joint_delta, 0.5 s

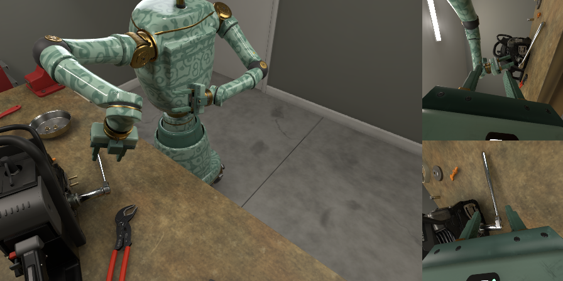R joints -7 112 8 96 148 -132 87, 350 -565 1005, -42 -24 -87, 41 81 -42, 55. L joints 66 2 -91 99 -121 -17 -97, 315 -261 1018, -10 -94 31, 18 -33 -93, 50. Torso joints 258. Camera 922 -755 1537, -49 55 -68, 75 66 -2

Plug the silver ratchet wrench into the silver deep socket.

R504576510472586480497501 L500500501502500502499500
